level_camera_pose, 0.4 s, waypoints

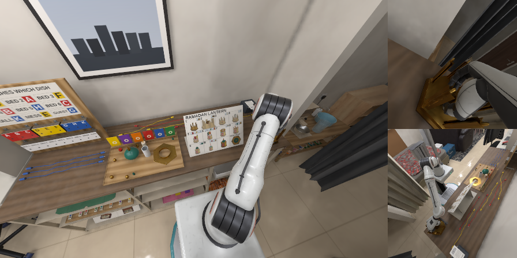R 573 762 648, 7 100 -7, 100 -7 3, 51, tips 22 29 176, 33 102 177, 9 101 178, -15 61 79, -31 60 72. Base. Head -15 48. Camera 1597, 0 74 67, 100 0 0
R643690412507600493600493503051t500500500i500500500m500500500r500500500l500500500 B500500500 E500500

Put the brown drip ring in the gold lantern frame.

R643691412507600493600493503051t500499500i500501500m500501500r500501500l501500500
